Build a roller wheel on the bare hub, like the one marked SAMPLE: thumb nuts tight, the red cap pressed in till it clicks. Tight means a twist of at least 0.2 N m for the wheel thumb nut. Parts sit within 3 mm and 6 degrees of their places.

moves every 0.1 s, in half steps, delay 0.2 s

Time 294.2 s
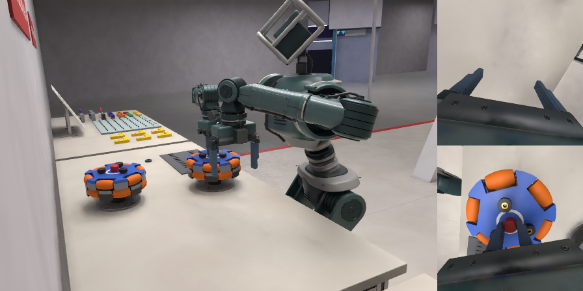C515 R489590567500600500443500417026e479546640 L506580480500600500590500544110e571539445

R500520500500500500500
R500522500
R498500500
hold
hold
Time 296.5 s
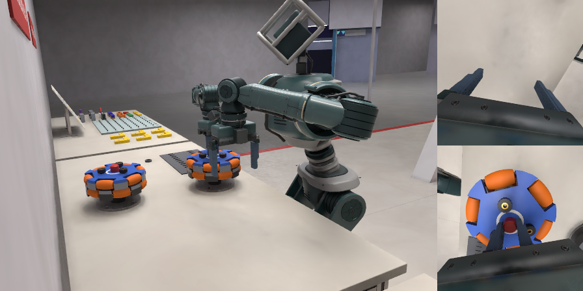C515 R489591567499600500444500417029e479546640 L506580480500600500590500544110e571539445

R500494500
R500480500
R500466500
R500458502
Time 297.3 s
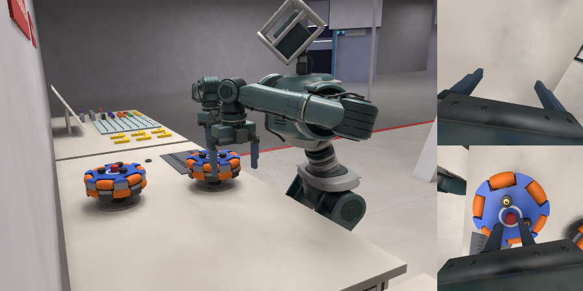C515 R489582568499600500444500417033e479541641 L506580480500600500590500544110e571539445

R483452596e533464596
R483456596e537476593
R485462585e534490576
R489476558e526492553
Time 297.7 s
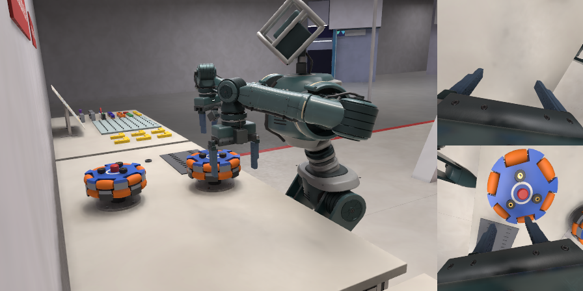C515 R486571585500600499443499418060e484532659 L506580480500600500590500544110e571539445

R493486533e517492530
R496494513e508492513
hold
hold
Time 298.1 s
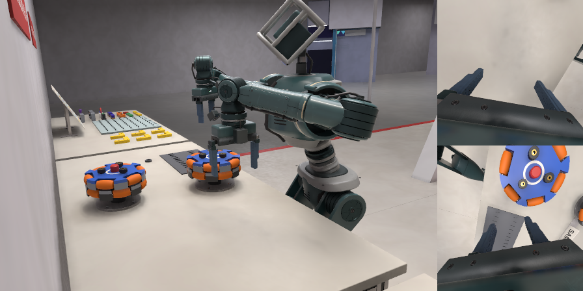C515 R483565599500600499444499417060e490530671 L506580480500600500590500544110e571539445

hold
hold
hold
hold
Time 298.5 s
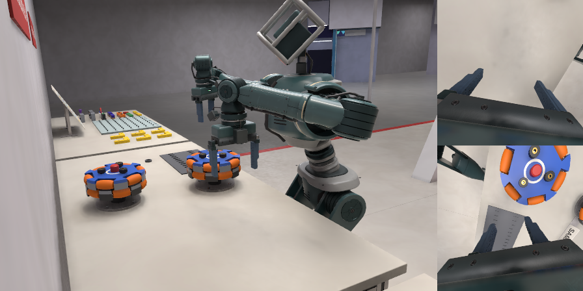C515 R483565599500600500444500417060e490530671 L506580480500600500590500544110e571539445

hold
hold
hold
hold
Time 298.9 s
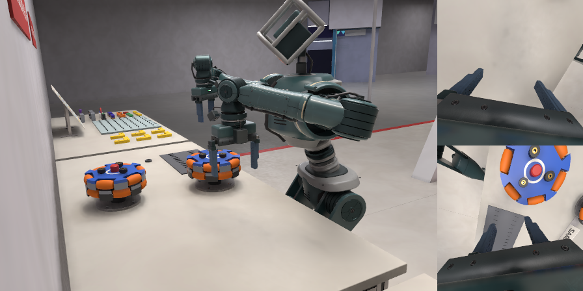C515 R483565599500600500444500417060e490530671 L506580480500600500590500544110e571539445

hold
hold
hold
hold
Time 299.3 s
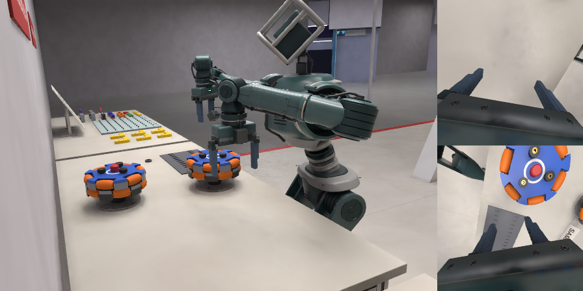C515 R483565599500600500443500417060e490530671 L506580480500600500590500544110e571539445

done
